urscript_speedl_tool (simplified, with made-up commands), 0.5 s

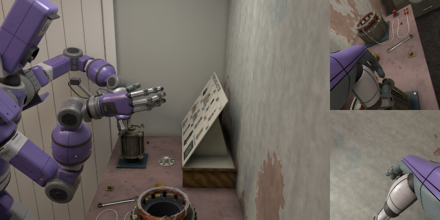R -49 257 861, 79 -18 59, 58 -10 -81, 96, tips 15 -12 123, 21 106 124, 4 106 125, -13 107 122. L -194 581 1278, -1 100 1, -36 -1 93, 9, tips 18 -30 107, 18 -64 108, 7 -43 74, -10 -40 66. Base. Camera 747, 0 35 94, 100 0 0

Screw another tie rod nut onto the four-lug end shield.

right: speedl(in_tool([0.000, 0.000, 0.000, 0.00, 0.00, 0.00]), a=5)
right: rq_move(0)
right: set_thumb([0.000, 0.000, 0.000])
right: set_index([0.000, 0.000, 0.000])
right: set_middle([0.000, 0.000, 0.000])
right: set_ring([0.000, 0.000, 0.000])
left: speedl(in_tool([0.001, 0.004, 0.001, 0.01, 0.01, -1.41]), a=5)
left: rq_move(231)
left: set_thumb([0.000, 0.000, 0.000])
left: set_index([0.000, 0.000, 0.000])
left: set_middle([0.000, 0.002, 0.003])
left: set_ring([0.000, 0.000, 0.000])
set_base([0.000, 0.000, 0.000])
